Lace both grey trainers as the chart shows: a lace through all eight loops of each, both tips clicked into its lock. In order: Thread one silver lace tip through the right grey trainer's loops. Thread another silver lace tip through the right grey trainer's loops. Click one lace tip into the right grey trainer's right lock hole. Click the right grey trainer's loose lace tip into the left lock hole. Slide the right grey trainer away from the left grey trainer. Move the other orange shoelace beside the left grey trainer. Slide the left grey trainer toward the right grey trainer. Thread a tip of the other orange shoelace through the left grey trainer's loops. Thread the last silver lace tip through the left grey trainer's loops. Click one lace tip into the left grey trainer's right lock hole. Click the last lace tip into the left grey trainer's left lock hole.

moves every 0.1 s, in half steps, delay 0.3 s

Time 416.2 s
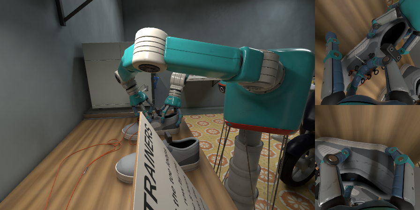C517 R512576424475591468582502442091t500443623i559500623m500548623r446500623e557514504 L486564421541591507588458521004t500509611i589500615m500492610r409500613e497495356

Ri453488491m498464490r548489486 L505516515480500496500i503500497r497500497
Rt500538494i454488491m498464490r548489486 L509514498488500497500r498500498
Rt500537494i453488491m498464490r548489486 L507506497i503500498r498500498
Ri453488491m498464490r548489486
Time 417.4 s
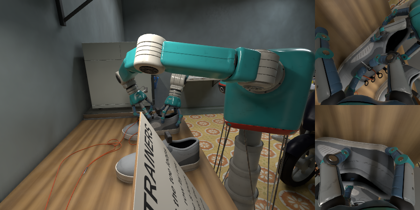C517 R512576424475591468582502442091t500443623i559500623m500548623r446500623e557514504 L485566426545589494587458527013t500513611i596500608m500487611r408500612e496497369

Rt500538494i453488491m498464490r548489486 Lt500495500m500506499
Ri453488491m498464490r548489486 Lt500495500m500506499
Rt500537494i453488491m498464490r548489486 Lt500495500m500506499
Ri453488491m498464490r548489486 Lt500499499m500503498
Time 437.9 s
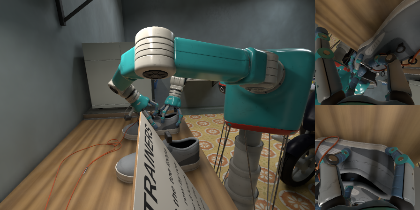C517 R512576424475591468582502442091t500443623i559500623m500548623r446500623e557514505 L494563413558577527421561493012t500512611i596500609m500487611r406500611e500498341

Ri454487491m497466491r548488486 L501500504
Ri454487491m497466491r548488486 L503500507
Rt500536495i454487492m497466492r548488487 L502500509t500496501m500505500
Ri454487492m497466492r548488487 Lt500495500
Ri454487491m497466491r548488486 Lt500495500m500505500
Ri454487491m497466491r548488486 Lt500494499m500500499
Ri454487491m497466491r548488486 Lt500494499m500500499
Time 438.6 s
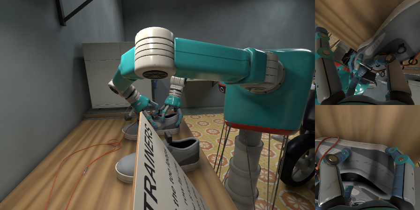C517 R512576424475591468581502442092t500443623i559500623m500548623r446500623e557514505 L494563413558577527422562493008t500511612i596500608m500489612r406500611e500498341

Ri454487492m497466492r548488487 Lt500494499
Ri454487492m497466492r548488487 Lt500494500
Ri454487492m497466492r548488487 Lt500498498m500505497
Ri453487491m497466491r548488486 Lt500497496i498500502m500507496r499500499
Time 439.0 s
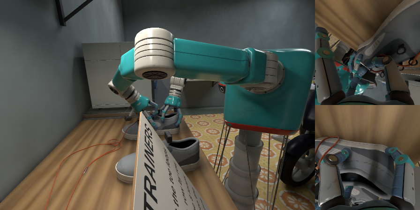C517 R512576424475591468581502442092t500443623i559500623m500548623r446500623e557514505 L494564413558577527422562493002t500505612i596500608m500489611r406500611e499498342

Ri454487491m497466491r548488486 L505498505i497500503
Ri454487492m497466492r548488487 Lt500496497i496500503m500508496r500500499
Ri454487492m497466492r548488487 Lt500498499i499500501m500504498
Ri454487492m497466492r548488487 Lt500499500i502500498m500501500r499500499
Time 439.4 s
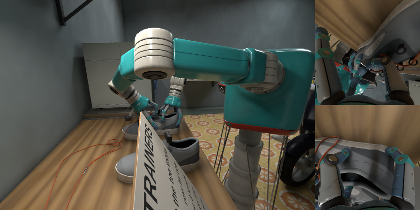C517 R512576424475591468581502442092t500443623i559500623m500548623r446500623e557514505 L494564413558577527422562493000t500504611i595500609m500490611r407500611e499498342

Ri454487491m497466491r548488486 Lt500501500m500498500
Ri453487491m497466491r548488486 Lt500503500m500497500
Ri454487492m497466492r548488487 Lt500504500m500495500
Ri454487492m497466492r548488487 Lt500509501m500495500r496500497
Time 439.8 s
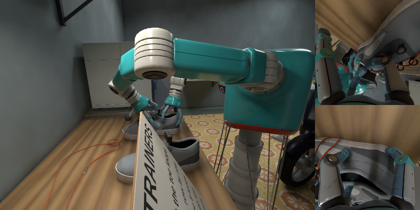C517 R512576424475591468581502442092t500443623i559500623m500548623r446500623e557514505 L494564413558577527422562493001t500504611i594500610m500490611r410500614e499498342

Ri454487492m497466492r548488487 Lt500510501m500498500
Ri454487491m497466491r548488486 Lt500511502m500501500
Ri454487491m497466491r548488486 L499500504t500510503i501500500r496500497
Ri454487492m497466492r548488487 L500498502t500508503
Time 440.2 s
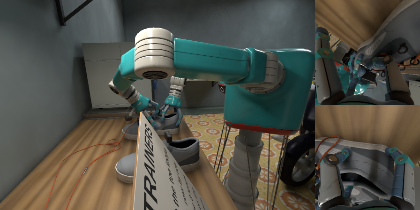C517 R512576424475591468581502442092t500443623i559500623m500548623r446500623e557514505 L494563413558577527422562493009t500507609i595500609m500485611r409500613e499498342

Ri454487492m497466492r548488487 L498496502t500499503m500505500
Ri454487492m497466492r548488487 Lt500497502m500505500r498500498
Ri454487492m497466492r548488487 Lt500496501m500505500
Ri454487492m497466492r548488487 Lt500495500m500505500
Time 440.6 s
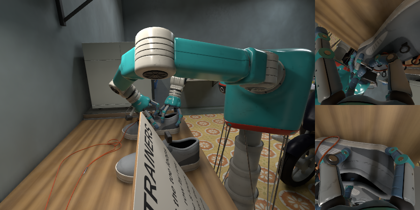C517 R512576424475591468581502442092t500443623i559500623m500548623r446500623e557514505 L494563413558577527422562493013t500514611i596500608m500487611r406500610e500498341

Ri454487492m497466492r548488487 Lt500494500m500505500
Ri454487492m497466492r548488487 Lt500494499m500501499
Ri454487492m497466492r548488487 Lm500502499
Ri453487492m497466492r548488487 Lt500494494i498500502m500511491r499500499
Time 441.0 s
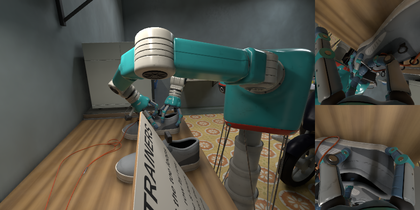C517 R512576424475591468581502442092t500443623i559500623m500548623r446500623e557514505 L494563413558577527422562493004t500510612i596500609m500492612r406500611e500498342

Ri453487492m497466492r548488487 Lt500488489i495500504m500520482r501500501
Ri454487492m497466492r548488487 Lt500487486i495500504m500523478r503500503
Ri454487492m497466492r548488487 Li495500504r504500503
Ri454487492m497466492r548488487 Lt500486487i495500504m500523477r505500504
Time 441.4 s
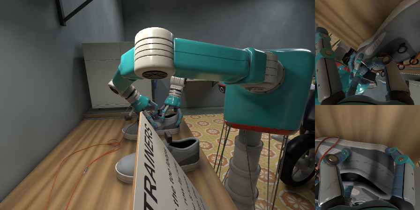C517 R512576424475591468581502442092t500443623i559500623m500548623r446500623e557514505 L494563413558577527422562493000t500506611i595500610m500493611r407500611e499498342

Ri453487492m497466492r548488487 Lt500485487i495500504m500523477r505500503
Ri453487492m497466492r548488486 L503498497t500485486i494500504m500524476r505500503
Ri453487492m497466492r548488487 L504502489m500524475
Ri453487492m497466492r548488486 L505498485499500504500t500484485i496500502m500525474r506500503
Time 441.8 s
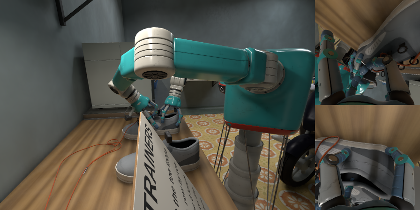C517 R512576424475591468581502442092t500443623i559500623m500548623r446500623e557514505 L494563413559576527422562493000t500506611i589500614m500494611r411500615e499498342

Ri453487492m497466492r548488486 L508492483496498509500t500485487i495500503m500523477r506500503
Ri453487491m497466491r548488486 L509480477492498519500t500487489i495500503m500521481r506500503
Ri453487491m497466491r548488486 L509470467488498528500t500491493i494500503m500516487r506500503
Ri453487492m497466492r548488487 L505458456481506531500t500492493i496500502m500514488r506500503
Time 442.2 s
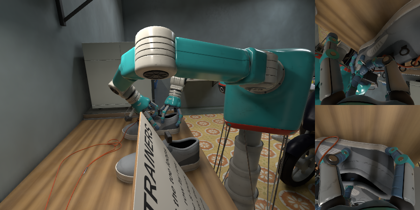C517 R512576424475591468581502442092t500443623i559500623m500548623r446500623e557514504 L494563411557578527421560493000t500506611i583500618m500494611r418500618e500498340

Ri453487492m497466492r548488486 L501454447470516526500r504500502
Ri453487492m497466492r548488486 L494448443460528526500t500490491i498500501m500516485r501500501
Ri453487491m497466491r548488486 L486444444455538529500t500488490m500519483e509448526
Ri453487492m497466492r548488487 L477440456453550539500t500486488i499500500m500521480
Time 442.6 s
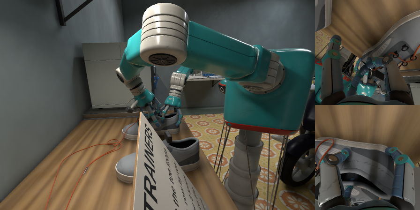C517 R512576424475591468581503442092t500443623i559500623m500548623r446500623e557514504 L495557403541590516410543489000t500507611i578500621m500494612r425500622e505489334

Ri453487492m497466492r548488486 L469436473456560552500t500485486m500523476
Ri453487492m497466492r548488486 L465432484460566561500t500484484i499500500m500524473r499500499
Ri453487491m497466491r548488486 L461430490464568562500
Ri453487491m497466491r548488486 L459426493472564553500t500487489i498500501m500520480r501500500
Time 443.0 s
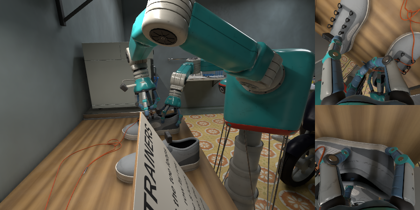C517 R512576424475591468581502442092t500443623i559500623m500548623r446500623e557514504 L491546392515596476402517508000t500506611i576500622m500494612r425500622e507479337

Ri453487492m497466492r548488486 L459422491477558540500t500491492i497500501m500516486r503500501
Ri453487491m497466491r548488486 L480444490488556516500t500492494i498500501m500514488r502500501e527484461
Ri453487492m497466492r548488486 L510484492499556487500i501500500e527500442
Rt500537494i453487491m497466491r548488486 L544530493509560459500t500492494r499500500e525520430
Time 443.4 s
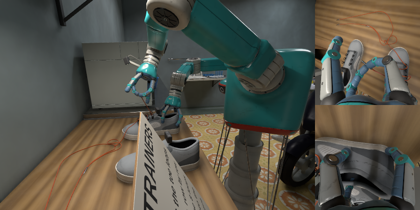C517 R512576424475591468581502442092t500443623i559500623m500548623r446500623e557514504 L479529389455581462420483558000t500506611i574500622m500494612r425500622e512469339

Rt500536495i453487492m497466492r548488487 L573570495516562436500t500492493
Ri453487492m497466492r548488486 L585590496519560430500
Ri453487492m497466492r548488486 L583596495518554434500t500490492m500517485
Ri453487492m497466492r548488486 L568598490512540452500t500488490m500519482
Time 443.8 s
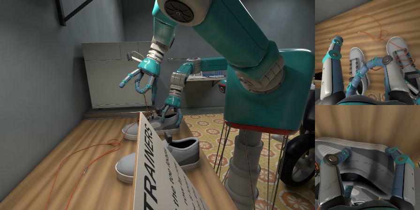C517 R512576424475591468582502442092t500443623i559500623m500548623r446500623e557514504 L485532388460590481445493583000t500507611i575500622m500494612r426500623e516470330

Ri453487491m497466491r548488486 L548598486506522471500t500486488m500521479
Ri453487492m497466492r548488486 L526592491503508488500t500488490m500519482e483528504
Ri453487492m497466492r548488486 L508586502t500492494i499500500m500514488r501500500e475520521
Ri453487492m497466492r548488486 L496568509m500514487
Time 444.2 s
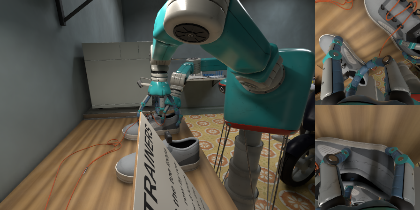C517 R512576424475591468582502442092t500443623i559500623m500548623r446500623e557514504 L502556387498600499477500597000t500507611i575500622m500494612r425500622e517481319

Ri453487492m497466492r548488486 L491544512500500500500t500490492m500517485r500500499
Ri453487492m497466492r548488486 L494520509t500492493m500514487
Ri453487492m497466492r548488486 L497506503t500492494i501500500m500514488r499500500
Ri453487492m497466492r548488486
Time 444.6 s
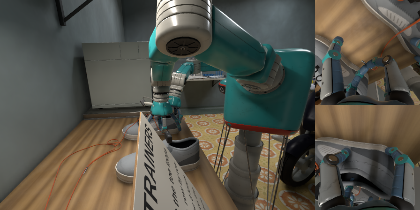C517 R512576424475591468582502442092t500443623i559500623m500548623r446500623e557514504 L502570388500600500478500597000t500507612i574500623m500494612r426500623e512485323

Ri453487491m497466491r548488486
Ri453487492m497466492r548488486
Ri453487492m497466492r548488486 L502498500
Ri453487492m497466492r548488486 L502510500
Ri453487492m497466492r548488486 L502526500
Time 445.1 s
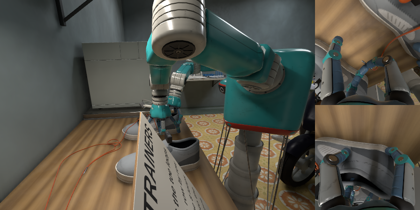C517 R512576424475591468582502442092t500443623i559500623m500548623r446500623e557514504 L502572389500600500478500597000t500507612i575500622m500494612r425500622e511486325

Ri453487491m497466491r548488486 L500546498
Ri453487492m497466492r548488486 L500556498
Ri453487492m497466492r548488487 L502548498
Ri453487492m497466492r548488486 L502528500t500494495m500512490
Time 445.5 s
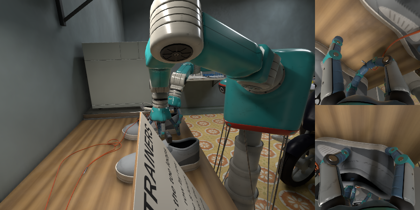C517 R512576424475591468582502442092t500443623i559500623m500548623r446500623e557514504 L502578389500600500478500597000t500507612i575500622m500494612r425500622e509488327

Ri453487492m497466492r548488486 L502512500502502500500t500497498m500505496
Ri453487492m497466492r548488486 Lt500501500m500499500
Ri453487492m497466492r548488486 L500498498t500502500m500498500
Ri453487492m497466492r548488486 Lt500504500m500497500
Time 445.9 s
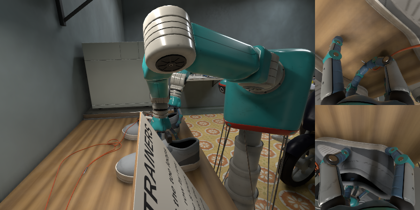C517 R512576424475591468582502442092t500443623i559500623m500548623r446500623e557514504 L502585389500600500478500598000t500507612i575500622m500494612r425500622e506492329

Ri453487492m497466492r548488486 Lt500507500i506500497m500492500r494500497
Ri453487492m497466492r548488486 Li512500494r488500494
Ri453487492m497466492r548488486 Li514500491r485500491
Ri453487492m497466492r548488486 Li513500491r487500491
